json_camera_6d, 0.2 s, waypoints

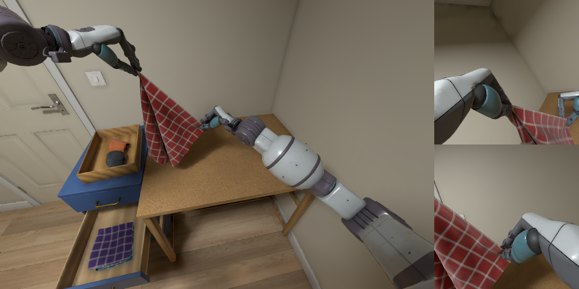R -63 -89 738, -76 30 57, 2 -87 48, 0, tips 19 50 153, 31 62 155, 5 61 155. L -262 -246 520, 30 26 92, -40 91 -13, 0, tips 17 -48 154, 26 -61 154, 6 -62 154. Base. Head -12 41. Camera 1507, 0 -75 -66
{"right": {"position": [-0.063, -0.089, 0.738], "rotation": [-0.648, -0.380, -0.660, 0.020, -0.875, 0.484], "gripper": 0.000, "thumb": [0.019, 0.050, 0.153], "index": [0.031, 0.062, 0.155], "middle": [0.005, 0.061, 0.155]}, "left": {"position": [-0.262, -0.246, 0.520], "rotation": [0.865, 0.329, -0.378, -0.401, 0.907, -0.129], "gripper": 0.000, "thumb": [0.017, -0.048, 0.154], "index": [0.026, -0.061, 0.154], "middle": [0.006, -0.062, 0.154]}, "base": [0.000, 0.000, 0.000], "head": [-0.201, 0.721]}

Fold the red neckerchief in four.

{"right": {"position": [-0.042, -0.104, 0.736], "rotation": [-0.694, -0.318, -0.645, -0.012, -0.891, 0.453], "gripper": 0.000, "thumb": [0.025, 0.077, 0.142], "index": [0.028, 0.043, 0.146], "middle": [0.006, 0.051, 0.149]}, "left": {"position": [-0.266, -0.230, 0.520], "rotation": [0.906, 0.280, -0.318, -0.348, 0.920, -0.182], "gripper": 0.000, "thumb": [0.025, -0.080, 0.142], "index": [0.028, -0.044, 0.147], "middle": [0.007, -0.054, 0.150]}, "base": [0.001, 0.000, -0.001], "head": [-0.200, 0.721]}
